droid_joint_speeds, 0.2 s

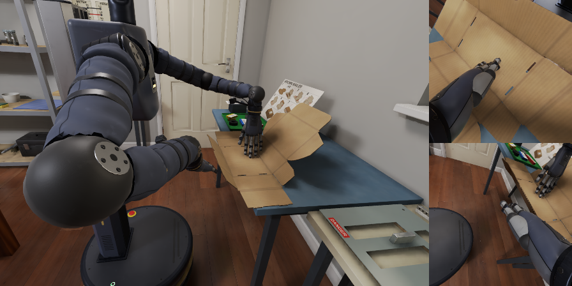R joints 20 77 -70 140 41 -35 19, 245 -165 746, -16 9 -98, 59 80 -3, 29, tips 56 104 74, 27 143 97, 4 153 102, -18 145 98, -40 123 85. L joints 66 23 -77 82 72 -85 -46, 532 102 784, 13 49 -86, 18 84 51, 31, tips 55 -104 74, 26 -140 101, 6 -158 96, -18 -145 97, -40 -123 85. Torso joints 632. Base. Camera 208 -732 1182, 17 88 -44, 98 -16 6

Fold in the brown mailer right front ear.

[0.34, -0.53, -0.01, 0.02, -0.08, -0.60, 0.10, 0.70, 0.000, 0.000, 0.000, 0.000, 0.000, 0.000, 0.000, 0.000, 0.000, 0.000, 0.000, 0.000, 0.000, 0.000, 0.000, -0.01, 0.00, 0.00, -0.02, -0.01, 0.01, -0.02, 0.70, 0.000, 0.000, 0.000, 0.000, 0.000, 0.000, -0.003, 0.008, 0.007, 0.000, 0.000, 0.000, 0.000, 0.000, 0.000, 0.006, 0.000, 0.000, 0.00]
